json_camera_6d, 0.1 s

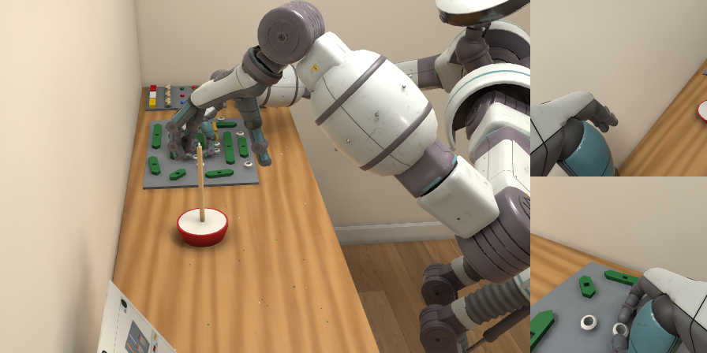R -212 -54 1917, 8 99 14, -97 11 -22, 8, tips 24 37 134, 27 76 136, 8 54 93. L -71 -42 1060, -1 87 49, 97 13 -21, 119, tips 21 14 152, 30 -130 154, 6 -130 154. Base. Camera 904, 1 -87 -49
{"right": {"position": [-0.212, -0.054, 1.917], "rotation": [0.234, 0.117, -0.965, -0.969, 0.108, -0.222], "gripper": 0.008, "thumb": [0.024, 0.037, 0.134], "index": [0.027, 0.076, 0.136], "middle": [0.008, 0.054, 0.093]}, "left": {"position": [-0.071, -0.042, 1.060], "rotation": [0.249, -0.471, 0.846, 0.968, 0.134, -0.210], "gripper": 0.119, "thumb": [0.021, 0.014, 0.152], "index": [0.030, -0.130, 0.154], "middle": [0.006, -0.130, 0.154]}, "base": [0.000, 0.000, 0.000]}

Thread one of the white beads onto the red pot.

{"right": {"position": [-0.212, -0.054, 1.917], "rotation": [0.235, 0.117, -0.965, -0.969, 0.109, -0.222], "gripper": 0.007, "thumb": [0.024, 0.038, 0.132], "index": [0.027, 0.074, 0.134], "middle": [0.009, 0.054, 0.091]}, "left": {"position": [-0.072, -0.042, 1.060], "rotation": [0.249, -0.471, 0.846, 0.968, 0.134, -0.211], "gripper": 0.119, "thumb": [0.021, 0.014, 0.152], "index": [0.030, -0.130, 0.154], "middle": [0.006, -0.130, 0.154]}, "base": [0.000, 0.000, 0.000]}
